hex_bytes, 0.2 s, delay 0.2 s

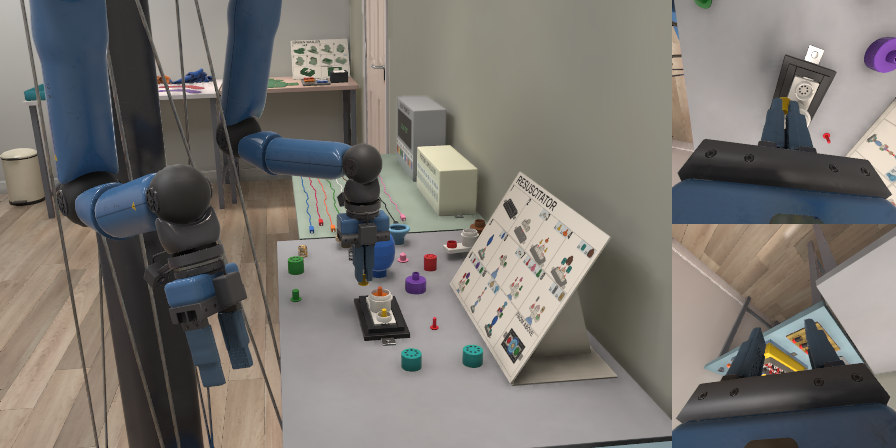R -149 444 745, 23 94 -26, 42 15 90, 52. L 39 535 1237, -1 100 -1, 98 1 20, 8. Base. Camera 623, -1 33 94, 100 3 0

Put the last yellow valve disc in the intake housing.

80080080080080080071780183087F800800800F17800800800
